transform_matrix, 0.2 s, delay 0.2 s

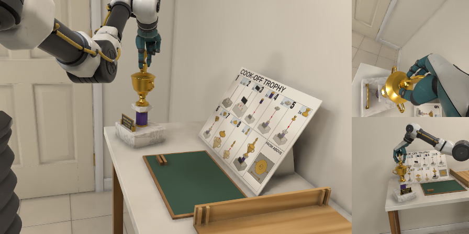R 675 -328 275, 0 0 -100, 100 1 0, 27, tips 21 26 125, 20 71 125, -1 65 126, -10 42 62, -21 40 55. Base. Camera -458 -440 498, 94 -1 -34, 1 -100 6
matrix: -0.015 1.000 0.001 0.675 1.000 0.015 -0.003 -0.328 -0.003 0.001 -1.000 0.275; gripper: 0.027; thumb: 0.021 0.026 0.125; index: 0.020 0.071 0.125; middle: -0.001 0.065 0.126; ring: -0.010 0.042 0.062; little: -0.021 0.040 0.055
base: 0.000 0.000 0.000

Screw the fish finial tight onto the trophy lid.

matrix: -0.014 1.000 0.001 0.676 1.000 0.014 -0.003 -0.329 -0.003 0.001 -1.000 0.275; gripper: 0.016; thumb: 0.009 0.036 0.123; index: 0.030 0.059 0.124; middle: 0.012 0.066 0.124
